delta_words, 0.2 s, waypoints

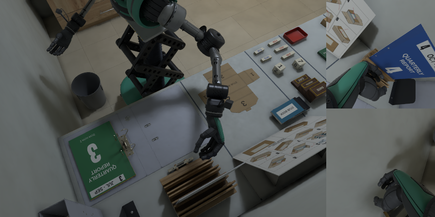R -643 910 867, -25 -25 -94, -65 76 -3, 30, tips 15 24 124, 21 70 125, 4 70 125, -12 70 121, -27 72 109. L 91 791 243, -70 29 -65, -68 -55 48, 20, tips 15 -29 124, 21 -65 125, 4 -64 125, -13 -65 121, -27 -67 109. Base. Camera 1824, -4 88 47, 100 5 0

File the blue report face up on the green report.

R right 0 open 1t500499500i500500500r500500500l500500500 L right 45 up 28 tipnear 9 cw 2 tipright 2 close 1t500500500i500500500m500500500r500500500l500500500 B500500500
